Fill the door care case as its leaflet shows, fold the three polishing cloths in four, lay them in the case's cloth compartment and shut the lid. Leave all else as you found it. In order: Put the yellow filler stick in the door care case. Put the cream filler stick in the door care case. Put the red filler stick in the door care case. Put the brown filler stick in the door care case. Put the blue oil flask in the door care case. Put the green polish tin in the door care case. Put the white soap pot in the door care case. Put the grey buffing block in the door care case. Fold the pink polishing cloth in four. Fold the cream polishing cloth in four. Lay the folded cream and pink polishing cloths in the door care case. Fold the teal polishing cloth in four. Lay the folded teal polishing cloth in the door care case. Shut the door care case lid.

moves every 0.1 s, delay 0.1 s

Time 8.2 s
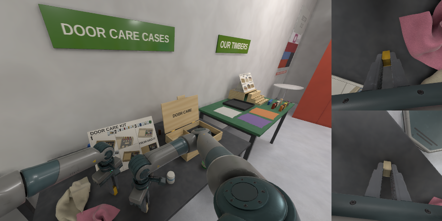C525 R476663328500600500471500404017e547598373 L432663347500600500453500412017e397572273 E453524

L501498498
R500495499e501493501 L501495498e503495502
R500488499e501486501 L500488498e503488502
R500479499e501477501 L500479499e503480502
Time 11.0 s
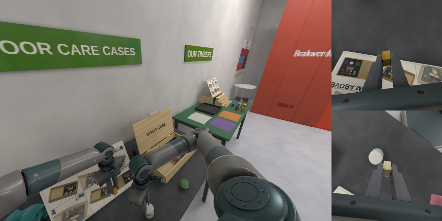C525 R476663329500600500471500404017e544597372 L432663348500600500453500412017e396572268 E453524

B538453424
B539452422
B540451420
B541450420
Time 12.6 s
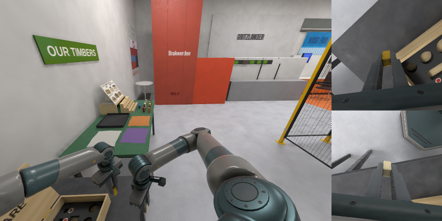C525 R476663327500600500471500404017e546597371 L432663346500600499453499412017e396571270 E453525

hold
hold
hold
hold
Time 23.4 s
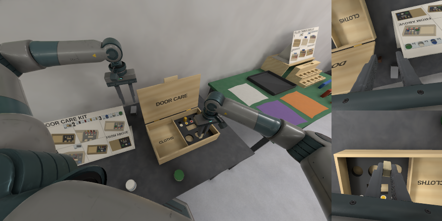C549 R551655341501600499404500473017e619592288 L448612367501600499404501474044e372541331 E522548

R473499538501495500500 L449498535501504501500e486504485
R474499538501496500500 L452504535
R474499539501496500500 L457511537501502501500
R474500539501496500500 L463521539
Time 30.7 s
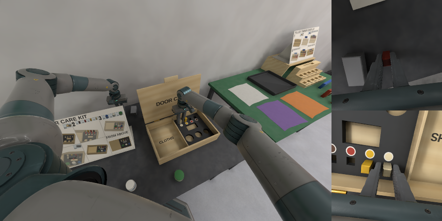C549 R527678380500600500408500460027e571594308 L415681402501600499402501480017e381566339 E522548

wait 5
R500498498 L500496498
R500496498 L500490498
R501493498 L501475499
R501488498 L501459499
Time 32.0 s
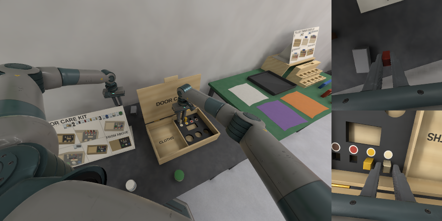C549 R527673380500600500408500460027e573592309 L415662402501600500402501480017e376559335 E522548

R504476489500504500500 L501436498
R507477481500507500509 L501436497
R510479473500510500500 L504437492
R513480467500512500509 L507439486500499501500
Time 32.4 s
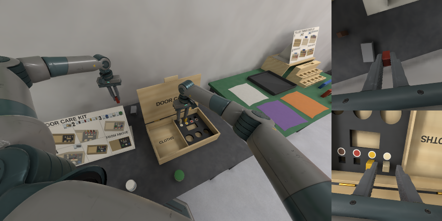C549 R528665376500600500406500465042e579589308 L415640402501600500402501480017e372551331 E522548

R514482463500513500500 L512444478500498501500
R514483461499514500509 L516448471500497501500
R513484461499515500500e529507486 L518450466500497500500
R510486462499515501500 L520451464500497500500
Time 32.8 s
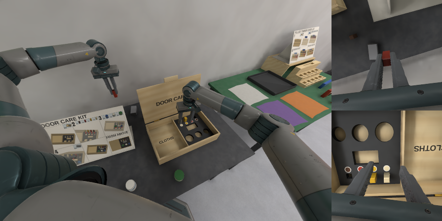C549 R532659365500600501402500480060e592589305 L419621395500600501403500478017e367547327 E522548

R506489464499515500500 L522454463499497500500
R502493465499515500504 L526460462499496500500
R498496468499516500500 L533472461499496500500e503489502
R495498469499516500500 L539484461499495500500e508488507
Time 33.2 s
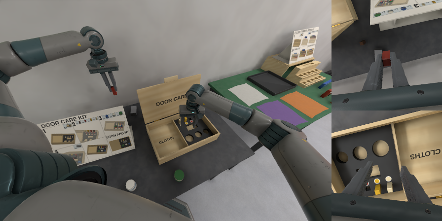C549 R534655353500600501400500498064e600592300 L426607383500600501404500474017e364544324 E522548

R494499469499516500500 L545494460499495500500
R493499469499516500503 L549499459499494500500
R493499470500516500500e504505495 L551502459500494500500
R493499470500515500500e506499497 L552503459500494499500
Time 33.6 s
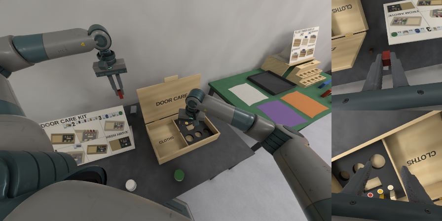C549 R532655343500600500402500518067e603596297 L441604370499600501405499468017e367540326 E522548

R493500470500515500500e506499497 L552505462499495499500
R494499471499515501500 L549506468499495499500
R495500479499511501500 L535505478
R498499489499506500503
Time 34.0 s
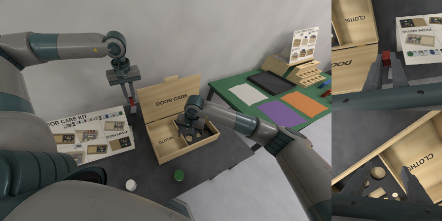C549 R530655334500600500406500535067e605597296 L458606358499600501408499462017e376537334 E522548

R499499496
R499499498500500500500
hold
hold
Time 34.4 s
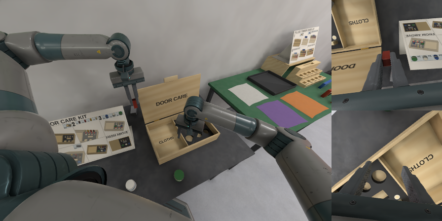C549 R529655332500600499407500538070e605597295 L460607357500600500408500461017e378536336 E522548

hold
hold
hold
hold
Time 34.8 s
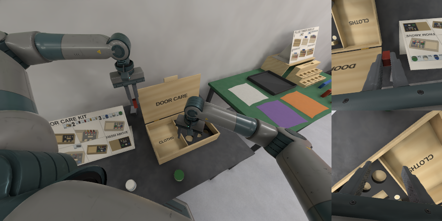C549 R529655332500600500407500538070e605598295 L461607357500600500408500461017e378536336 E522548

hold
hold
R500499499
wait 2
R498499489500505500500e502496501 L519507501
R495499480500510500503e504494501 L537515504
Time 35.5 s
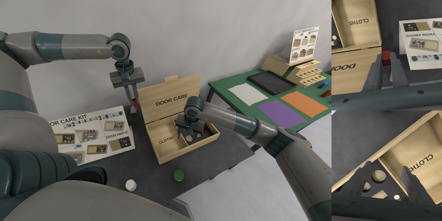C549 R529655332500600500407500538070e605598295 L460607357500600500408500461017e378536336 E522548

R494499473500514500500e502497500 L552522508
R495500471500515500500e502503497 L556524511
R494500470500516500500e502502498 L557526513
R493500469500516500504e502497500 L555527513
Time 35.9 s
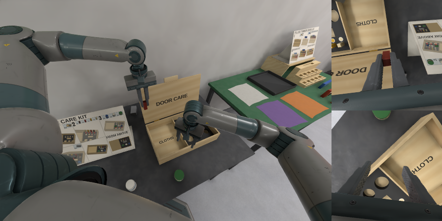C549 R527655325500600500413500550073e606597295 L475613359499600500408499461017e392536346 E522548

R492499469500516500500e501499500 L555527513
R492499469500516500500e500503499 L555526514
R493499469499516500500e499502500 L556526514
R493499470499516500503e500497502 L556526515
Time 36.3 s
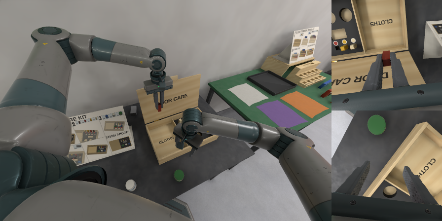C549 R524655315500600500424500565077e606597295 L493623364499600500408499461017e411539356 E522548

R493499470500515500500e499498502 L556527515
R493499470500515501500e498498502 L556527515
R493499470500515500500e497502501 L556527514
R493499470500516500504e496500502 L556526514
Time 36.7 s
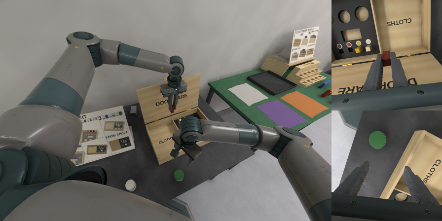C549 R522655305500600500438500578080e605597295 L512632370499600499408499461017e431544361 E522548

R493501471499515500500e495502502 L556526514
R493502473499514500500e496500503 L555526515
R494506477499512500500e497504500 L555526515
R496510482500509500500 L553527516
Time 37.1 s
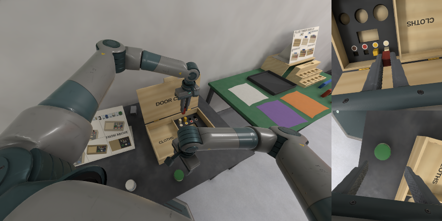C549 R519656295500600500453500588084e603597296 L531641375499600499408499461017e451551362 E522548

R497516488 L543531518
R499520492500503500500 L531536520
R499522497 L515540523
R499522498 L502543523
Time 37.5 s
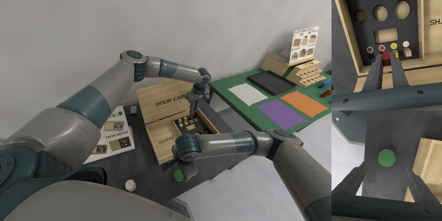C549 R518661291500600500460500592084e601601295 L546653381499600499408499461017e468560360 E522548

R499519499 L495541519
R500515499 L493535513
R500510499 L495524507
R500506499 L497513503
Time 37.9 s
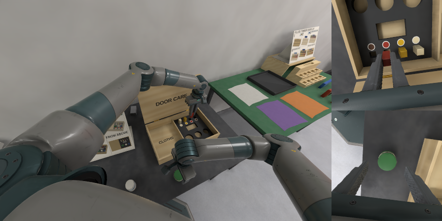C549 R518668291500600500461501592084e601605293 L547667387500600500408499461017e473570357 E522548

L499506500
hold
hold
hold
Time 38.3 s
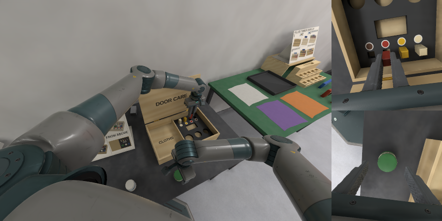C549 R518669291500600500461500592084e601605292 L546671389500600500408500461017e473572357 E522548

hold
hold
L499498499
L499498500
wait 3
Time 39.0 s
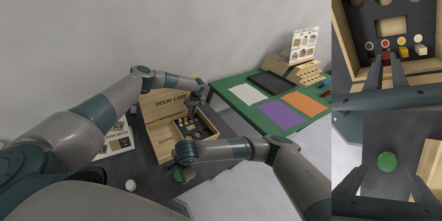C549 R518669291500600500461500592084e602605292 L546670389500600500408500461017e473572357 E522548

hold
L500500498
L500502498500499500500
L500505498
L499506499
L499506499
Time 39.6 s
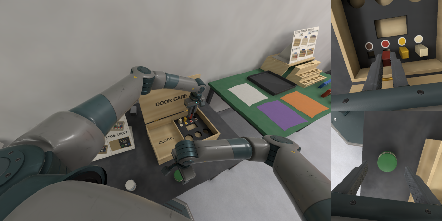C549 R518669291500600500461500592084e602605292 L546672389500600500408500460017e473573357 E522548

L499506499
L500505498
L500505498
L500505499
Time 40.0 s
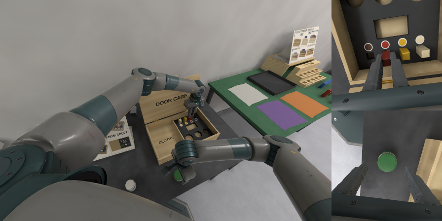C549 R518669291500600500461500592084e602605292 L546674389500600500408500460017e474574356 E522548

L499505499
L499505499
L499505499
L500505499
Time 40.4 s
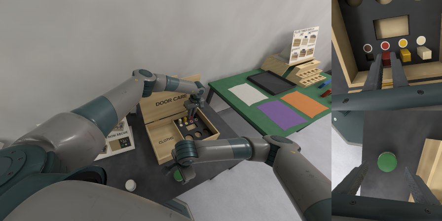C549 R518669291500600500461500592084e602605292 L546676389500600500408500460017e474576356 E522548

L500505499
L500505499
L500505499
L499505499
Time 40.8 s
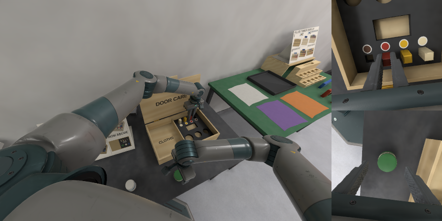C549 R518669291500600500461500592084e602605292 L546678389500600500408500460017e475577355 E522548

hold
L499499499
hold
hold
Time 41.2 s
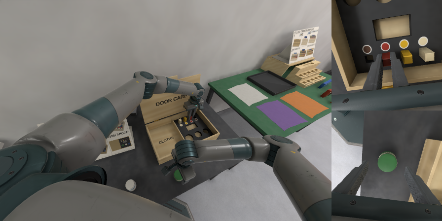C549 R518669291500600500461500592084e602605292 L546679389500600500408500460017e475578355 E522548

hold
hold
hold
L500499499500500500510
hold
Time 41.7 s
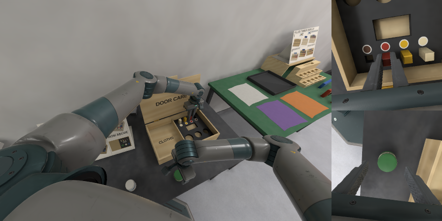C549 R518669291500600500461500592084e602605292 L546679389500600500408500460020e475578355 E522548

hold
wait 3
L499496498
L499492498
L499483499
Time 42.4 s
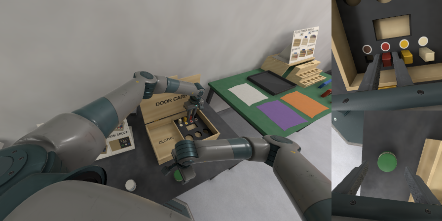C549 R518669291500600500461500592084e602605292 L546678389500600500408500460027e475578355 E522548

L499474498
L499467496500498500500
L497463493500494500504
L496464486500489500500
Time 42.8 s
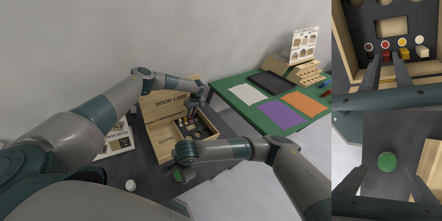C549 R518669291500600500461500592084e602605292 L546671388500600500408500460027e473573357 E522548

L493466481500484500504
L492469476500481500500
L491470474500479500504
L491469474499478500500
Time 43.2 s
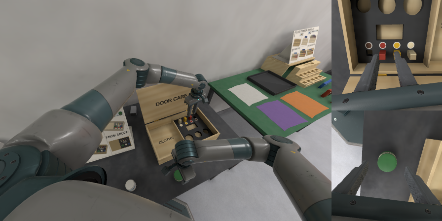C549 R518669291500600500461500592084e602605292 L544660383500600501416500445035e467565360 E522548

L491470473499478500504
L491470473499478500500
L490471473499478500500
L488471476500478500500
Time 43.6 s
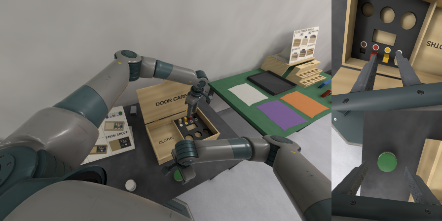C549 R518669291500600500461500592084e602605292 L542650374500600501433501426043e461558361 E522548

L483473478500478500500
L477475482500478500500
L471477485499478500503e472483501
Re501499500 L467479488499478500500
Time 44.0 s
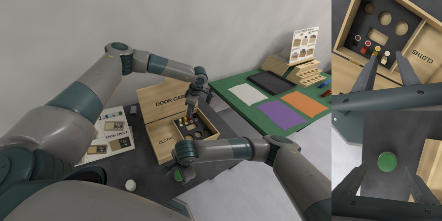C549 R518669291500600500461500592084e602605292 L536641367501600501455501411043e454552362 E522548

L465480489499478500500
L465479489499478500500
L465481489499478501500
L465481489499478501500
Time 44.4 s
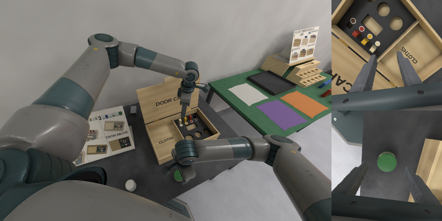C549 R518669291500600500461500592084e602605292 L525634364501600501479501402046e442545362 E522548

L465480489500478501500
L465480489500478500500
L465480489500478500500
L465480489499477500500
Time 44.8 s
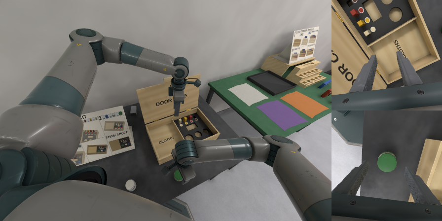C549 R518669291500600500461501592084e602605292 L513628360501600501506501400046e430541361 E522548

L465480489499477501500
L465480489499478501500
L466480489500478500500
L466480489500478500500
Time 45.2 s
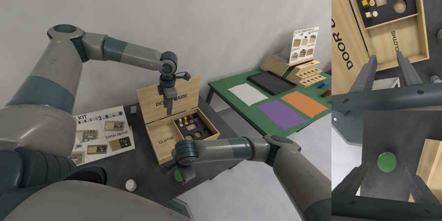C549 R518669291500600500461500592084e602605292 L501621357501600500532500405046e418537357 E522548

L466480489500478500500
L465480489499478501500
L467481490499479501500
L477487492499485501500
